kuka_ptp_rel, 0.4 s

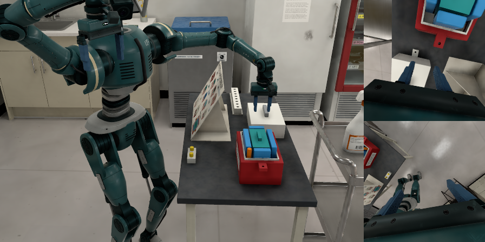R joints -6 132 37 92 -44 109 -153, 345 -335 571, 0 0 -100, 0 -100 0, 110. L joints 86 64 -97 87 -91 80 -33, 482 405 177, 0 0 -100, -83 -56 0, 48. Torso joints 457. Base. Camera 1134 -951 880, -57 68 -46, 78 63 -2

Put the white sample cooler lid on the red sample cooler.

L: PTP_REL {A1 -2.97, A2 8.89, A3 0.93, A4 -5.33, A5 1.30, A6 -2.52, A7 -14.96}
